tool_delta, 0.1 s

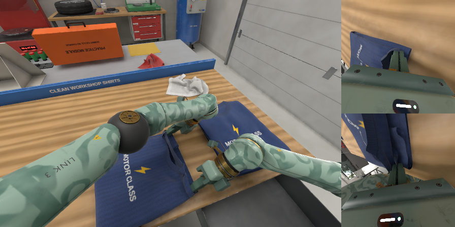R 70 478 129, -65 71 -25, 68 70 22, 2. L -10 483 352, -64 77 1, 73 60 33, 2. Base. Head 0 46. Camera 1333, 0 72 70, 100 0 0

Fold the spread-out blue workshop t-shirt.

R500501500499500500498 L500500500500500500498 B500500500
